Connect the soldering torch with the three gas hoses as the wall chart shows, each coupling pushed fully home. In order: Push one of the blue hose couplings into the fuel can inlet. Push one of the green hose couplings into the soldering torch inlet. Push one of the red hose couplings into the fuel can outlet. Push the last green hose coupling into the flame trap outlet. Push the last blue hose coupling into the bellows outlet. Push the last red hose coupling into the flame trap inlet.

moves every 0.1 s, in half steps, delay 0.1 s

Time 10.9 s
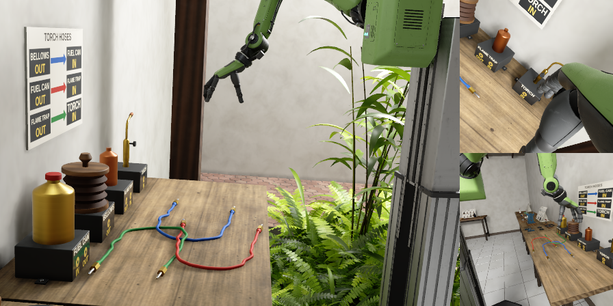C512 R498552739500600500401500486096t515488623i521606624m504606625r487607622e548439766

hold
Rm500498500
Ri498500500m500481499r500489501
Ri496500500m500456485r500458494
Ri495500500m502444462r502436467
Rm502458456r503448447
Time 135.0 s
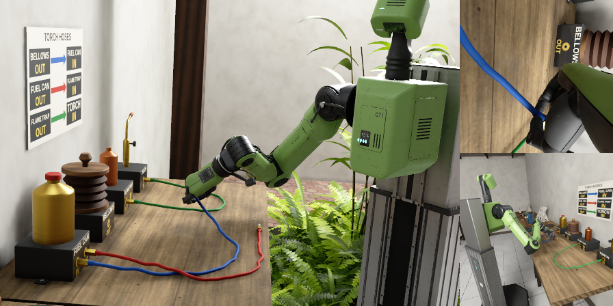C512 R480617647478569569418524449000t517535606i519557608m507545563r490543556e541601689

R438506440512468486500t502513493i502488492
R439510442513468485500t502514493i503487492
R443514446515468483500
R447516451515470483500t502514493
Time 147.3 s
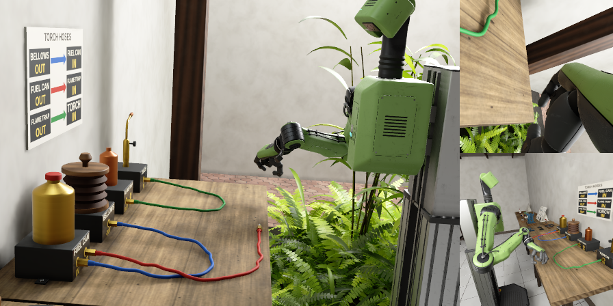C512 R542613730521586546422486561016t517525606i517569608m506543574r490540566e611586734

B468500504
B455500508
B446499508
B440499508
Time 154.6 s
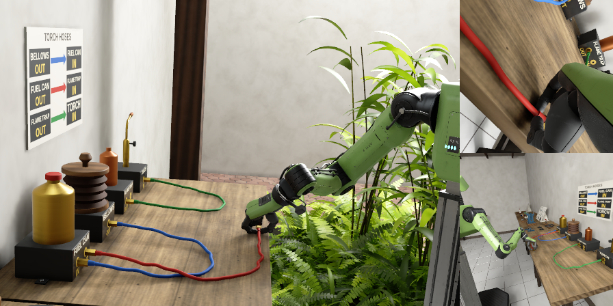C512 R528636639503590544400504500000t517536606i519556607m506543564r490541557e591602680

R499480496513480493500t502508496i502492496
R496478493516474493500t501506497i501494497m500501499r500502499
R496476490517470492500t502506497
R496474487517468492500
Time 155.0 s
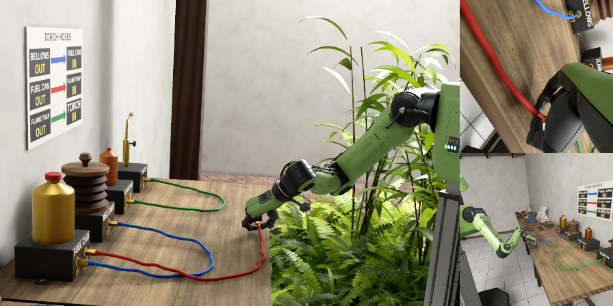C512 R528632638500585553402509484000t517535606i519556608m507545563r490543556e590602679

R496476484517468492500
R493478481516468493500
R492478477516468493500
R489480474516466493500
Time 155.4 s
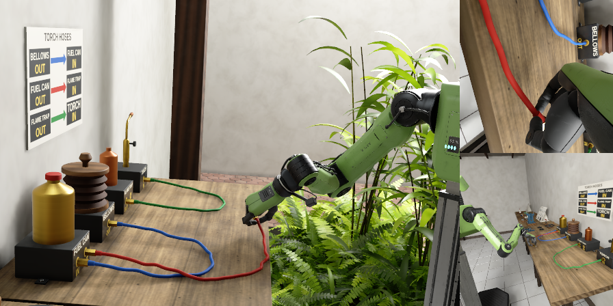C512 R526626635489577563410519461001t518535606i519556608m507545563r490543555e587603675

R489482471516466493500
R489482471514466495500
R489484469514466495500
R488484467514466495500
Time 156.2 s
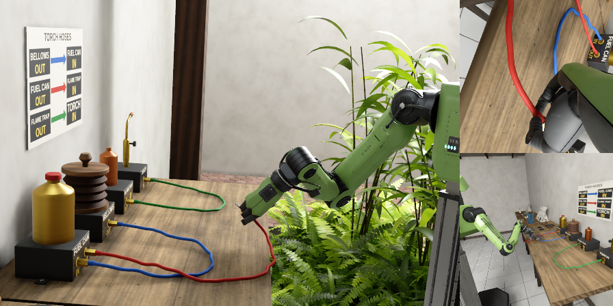C512 R519619622463565566438536430001t518535606i519556608m507545563r490543555e586607664

R485488459514466498500
R485490459514466498500
R485492459514466500500
R484492457514464500500
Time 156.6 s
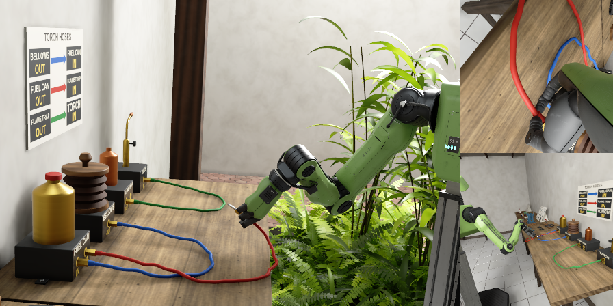C512 R515617614448559562458545421001t518535606i519556608m507545563r490543555e585609655

R484492457516466499500
R483492456514466500500
R483494456516466502500
R484496457516466502500
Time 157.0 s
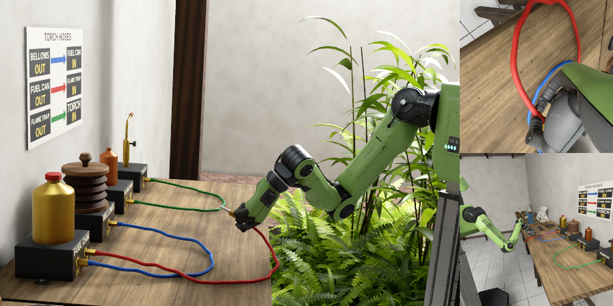C512 R511615604433552553478554419001t518535606i519556608m507545563r490543555e584611647

R483494456516466502500
R483496456517466503500
R483496456517466503500
R484496454517466503500
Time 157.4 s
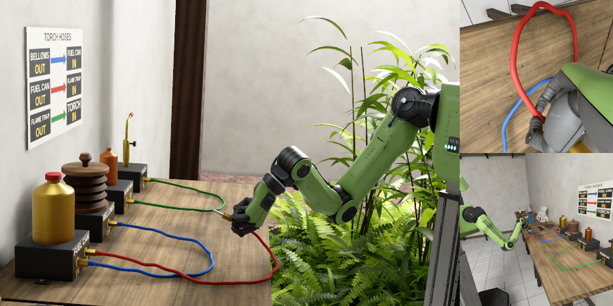C512 R507614594420545540497564423001t518535606i519556608m507545563r490543555e584611638

R484496454517468503500
R484498457515468505500
R484498460515470505500
R487498466513476505500
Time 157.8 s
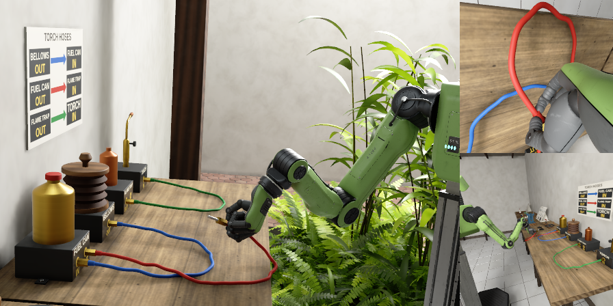C512 R503613585411538526512573433001t518535606i519556608m507545563r490543555e584610631

R491498473510482502500
R496500484506490500500
R500498494501496501500
hold
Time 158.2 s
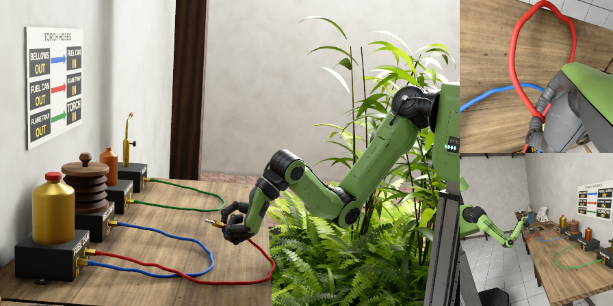C512 R500612580408536518519578440001t518535606i519556608m507545563r490543555e583609626

R501500501
hold
hold
hold
R501500501
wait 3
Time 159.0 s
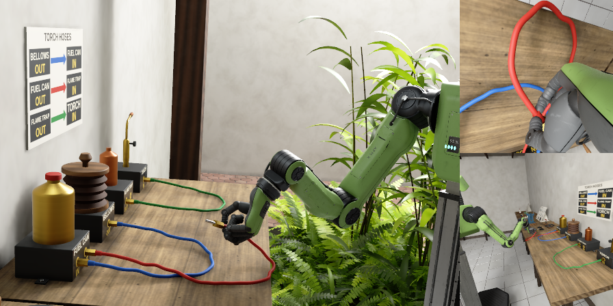C512 R501613580408535518518577439001t518535606i519556608m507545563r490543555e583610627

R503500492501498499500
R508500482500496497500
R512500472502492496500
R515500466502490496500
R516500465502490496500
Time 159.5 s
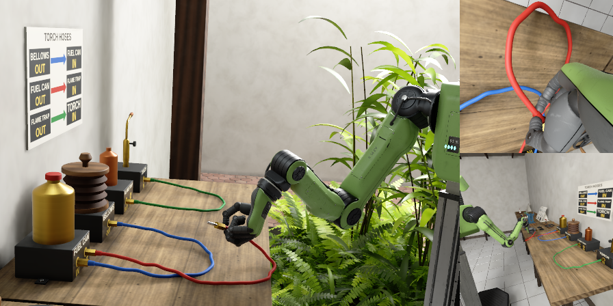C512 R502613576408537515522577441001t518535606i519556608m507545563r490543555e584610624

R514500468502490496500
R509500480
hold
R501500499
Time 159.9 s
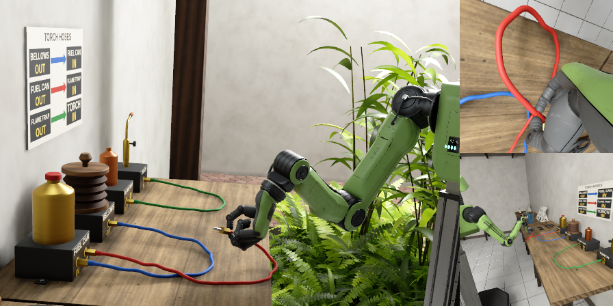C512 R505613570409539509527577443001t518535606i519556608m507545563r490543555e585609619

R501500499500500500500
hold
hold
B502500498
B506500490
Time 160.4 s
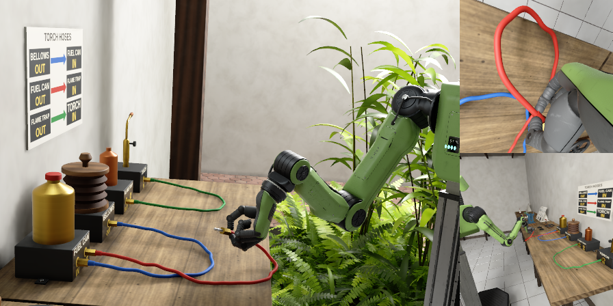C512 R505613570409540509528577443001t518535606i519556608m507545563r490543555e585609619

B513500479
R497500500 B520499467
R496502501 B526499457
B532499449
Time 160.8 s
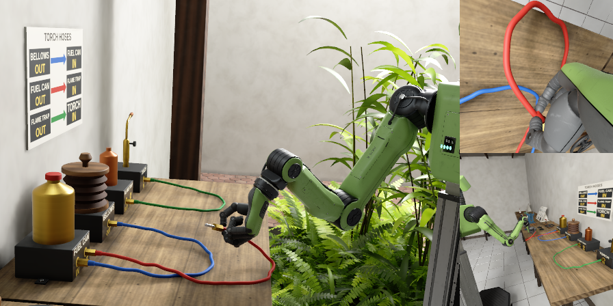C512 R499613577409539514524577441001t518535606i519556608m507545563r490543555e581609621

B538498441
R500500500 B542498433
B545497427
Rt500508497i501493497 B547497423
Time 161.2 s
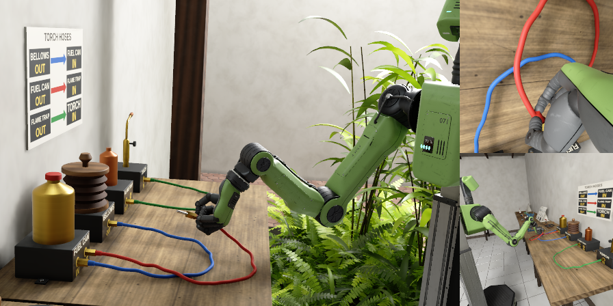C512 R481613598413539530513577438001t518535606i519556608m507545563r490543555e571609627

R500500503t500507497i501494497 B549496421
Rt500509496i501492496 B550496420
Rt500507497i501494497 B549496421
Rt501509496i502492496 B548497424
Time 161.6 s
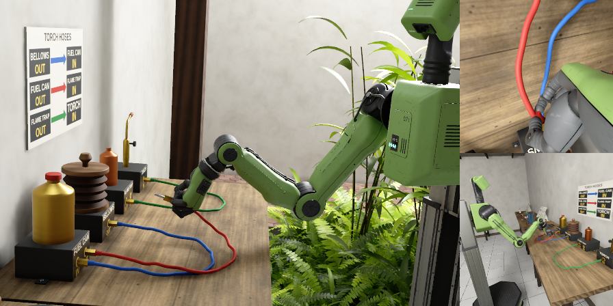C512 R465613631423539550498577437001t518535606i519556608m507545563r490543555e559609638

R501498501500500500500t501510495i502491495 B545497428
Rt501511494i502490494 B542497433
Rt501513493i502488493 B538497440
Rt501514492i502487492 B532498449
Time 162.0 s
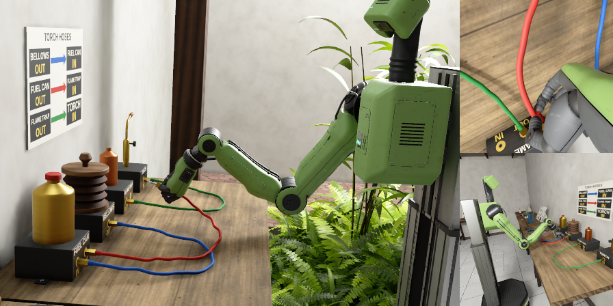C512 R457613664436540566485577438001t518535606i519556608m507545563r490543555e550609650

R501500499t501515492 B526498459
R503498497 B520499468
B514499479
B507499489
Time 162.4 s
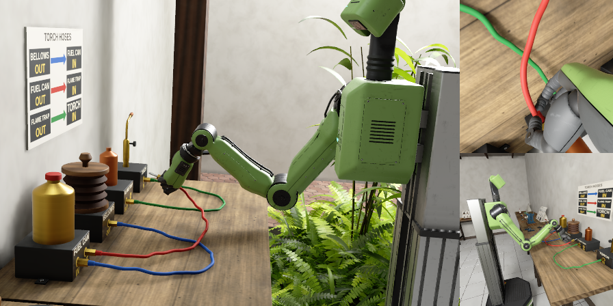C512 R455613684445540573477577441000t518535606i519556608m507545563r490543555e546609658

R500498497
hold
hold
hold
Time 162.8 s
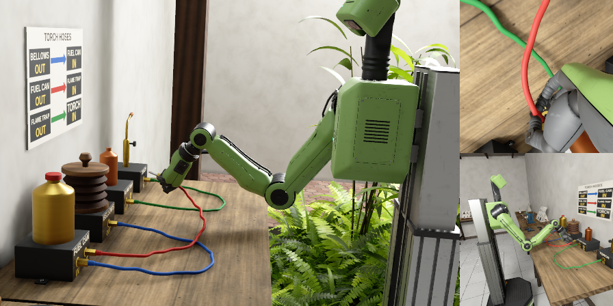C512 R455613686446540574476577441000t518535606i520556608m507545563r490543555e545609659

hold
hold
hold
hold
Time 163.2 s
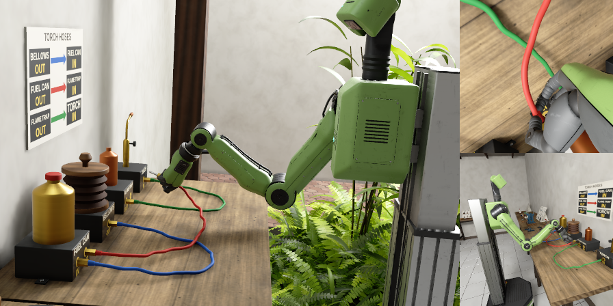C512 R455613687446540574476577441000t518535606i520556608m507545563r490543555e545609659

hold
R496520498502496493500 B500500500
R489540497502492484500
R476554498501490477500
R466554499499490473500
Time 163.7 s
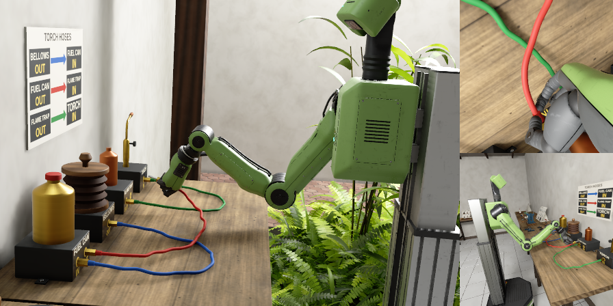C512 R454617687446542573481579441000t518535606i520556608m507545563r490543555e544609659

R463546499498490472500
R466534496496492473500
R475522497496494479500
R482512498497496489500
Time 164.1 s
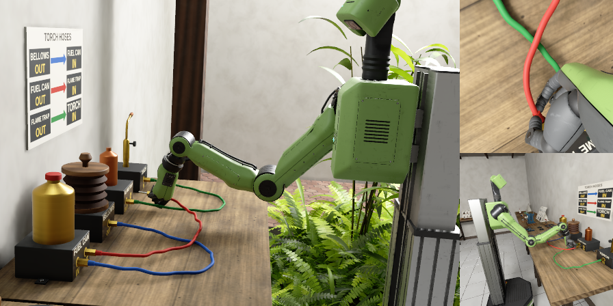C512 R447628687451554569501579439000t518535606i520556608m507545563r490543555e534602658

R490506498499498496500t501512493i502488493
Rt500508496i500492496
Rt500507497i501493497
hold
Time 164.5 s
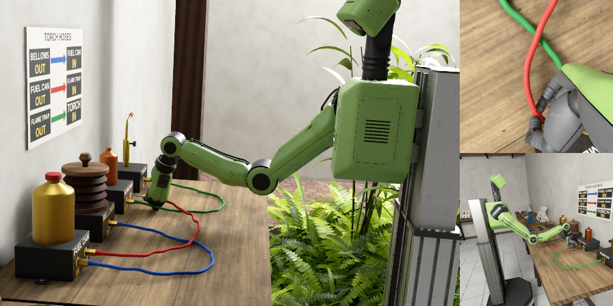C512 R445630687453557567507578438001t518535607i518556608m507545563r490543555e530599657

hold
R497500500499498496500t500507496
R496498501500496492500
R496498501500496492500
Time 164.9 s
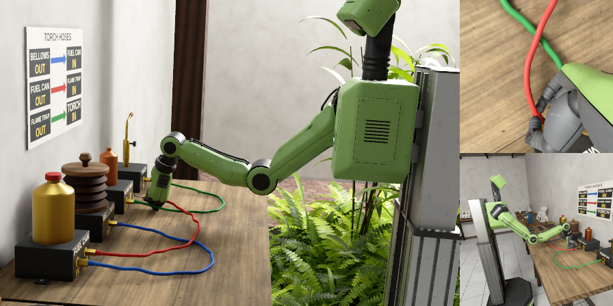C512 R445630686453558567508578438001t518535607i518556608m507545563r490543555e530598657

R496498501500498494500
R496498501500498497500
R497498500
hold
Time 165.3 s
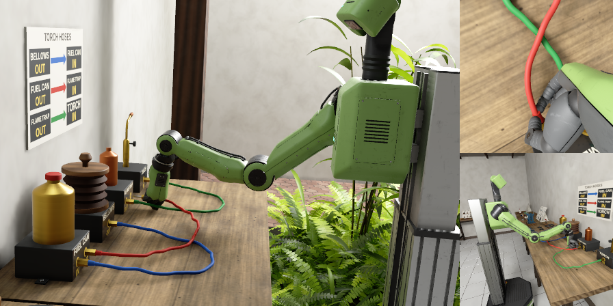C512 R444629687455560566513577438001t519535607i518556608m507545563r490543555e527596657

hold
R500498497
R500498494
hold
hold
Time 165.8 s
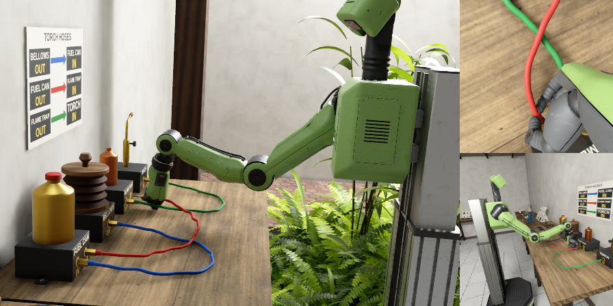C512 R444629686454560565513577438001t519535607i518556608m507545563r490543555e527596657

hold
R497498500500500500500
R494498500
R492498500
R489500500
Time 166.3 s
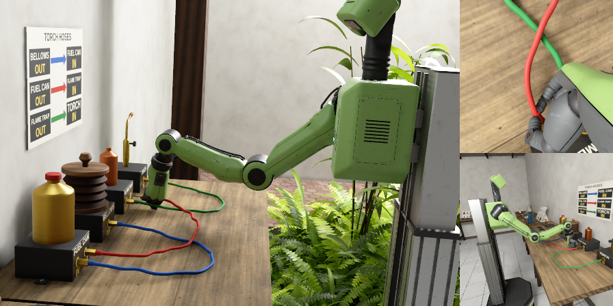C512 R443629686454560565513577438001t519535607i518556608m507545563r490543555e527595657

R489500500499500499500
R489500500
R489498500
R489500500
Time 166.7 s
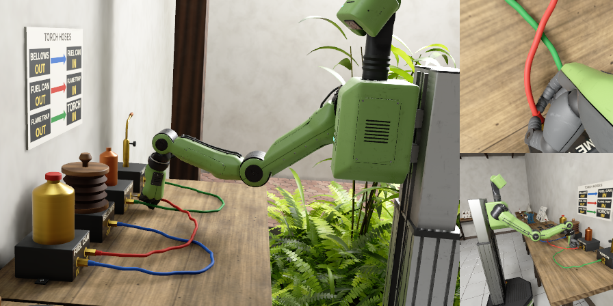C512 R440629686455561565513577437001t519535607i518556608m507545563r490543555e525593657

hold
Rt499508496
Rt500510495i502491495
Rt500511494i502490494
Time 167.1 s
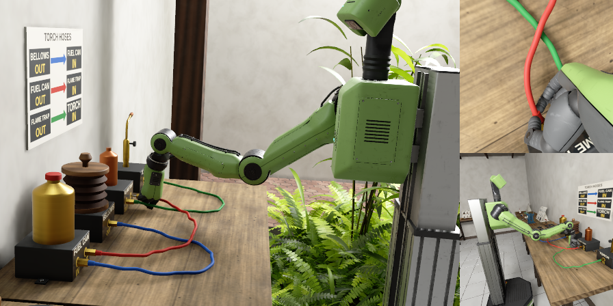C512 R440629686455561565513576437001t519535607i518556608m507545563r490543555e524591657

Rt500513493i502488493
R491500503501496501500t500514492i503487492
R486500505504490502500t500515492
R481498507
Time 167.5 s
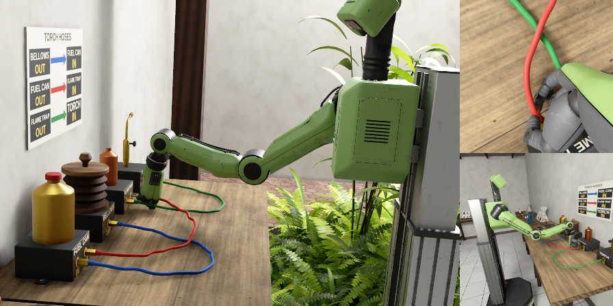C512 R439629686453561564514577438001t520535606i520556607m507545563r490543555e524591657

R477494505
R480494502
R479492501
R474492502499500501500
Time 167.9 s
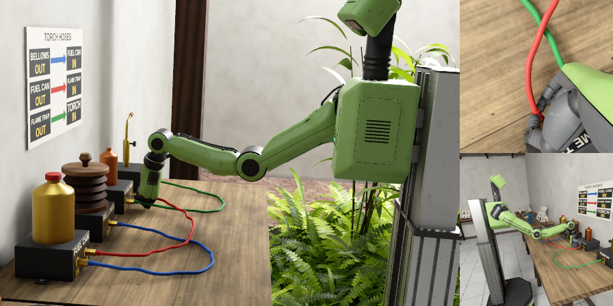C512 R437629687452561563516577438000t521536606i518557608m507545563r490543555e522589657

R472492502
R472492502
R473492501
R482492501
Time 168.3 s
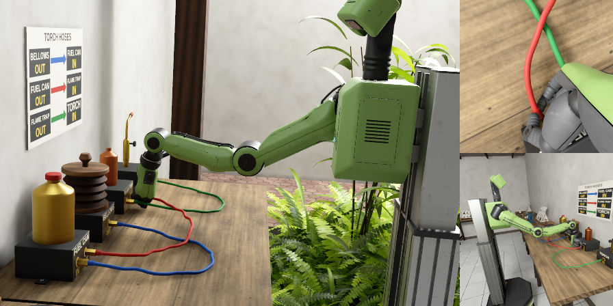C512 R434629687452561563516577438000t522537606i518558608m507545563r490543555e519585657

hold
R494496500
R503500500
R508502500501500501500
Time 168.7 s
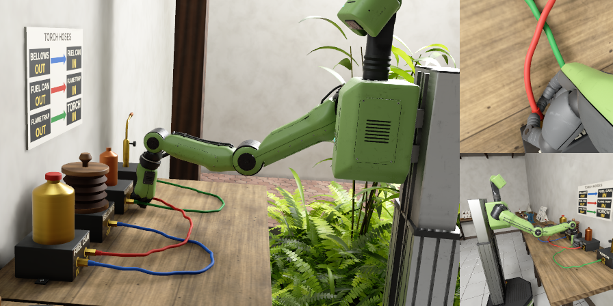C512 R434629687452561563516577438000t522537606i518558608m507545563r490543555e519585657

R514502500
R513504499
hold
hold
